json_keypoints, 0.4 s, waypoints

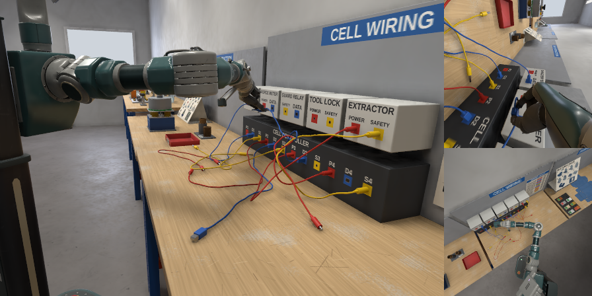R 562 -495 204, 56 -55 -62, 70 71 1, 4, tips 13 33 125, 16 58 127, 7 45 62, -10 43 56, -22 42 51. Base. Camera -490 -848 339, 87 42 -25, 44 -90 1
{"arm": {"points": [494.7, -429.7, 278.5, 554.0, -503.8, 204.2, 570.7, -486.9, 204.5], "thumb": [13.4, 33.0, 125.0], "index": [16.4, 58.0, 126.7], "middle": [6.7, 45.4, 62.4], "ring": [-10.1, 43.5, 55.5], "little": [-21.8, 41.6, 50.6]}, "base": [0.0, 0.0, 0.000]}

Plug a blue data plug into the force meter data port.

{"arm": {"points": [493.3, -429.7, 278.7, 554.0, -502.5, 204.3, 568.1, -488.2, 204.6], "thumb": [16.1, 50.7, 119.7], "index": [19.0, 39.9, 120.3], "middle": [6.6, 45.4, 62.4], "ring": [-10.3, 43.0, 56.0], "little": [-21.2, 40.9, 50.8]}}
